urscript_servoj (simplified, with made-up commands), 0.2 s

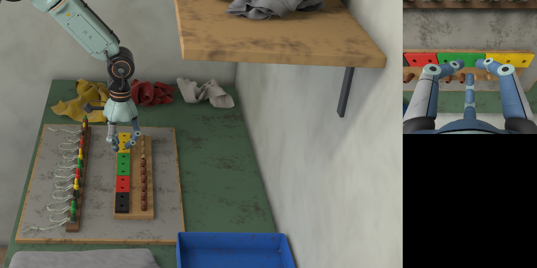R joints -3 43 88 -1 42 -56, 559 25 893, 2 0 -100, 51 86 1, 24, tips 0 -20 146, 18 10 146, -18 10 147. Torso joints 306. Base. Camera 556 -1576 1861, 13 86 -50, 99 -10 8
servoj([-0.0456, 0.7557, 1.5376, -0.0124, 0.7355, -0.9841])
rq_move(211)
set_thumb([0.000, -0.020, 0.146])
set_index([0.018, 0.010, 0.146])
set_middle([-0.018, 0.010, 0.147])
set_torso([0.306])
set_base([0.000, 0.000, 0.0000])

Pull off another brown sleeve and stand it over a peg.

servoj([-0.0746, 0.6631, 1.7105, -0.0173, 0.6620, -0.9504])
set_index([0.017, 0.010, 0.146])
set_middle([-0.017, 0.010, 0.147])
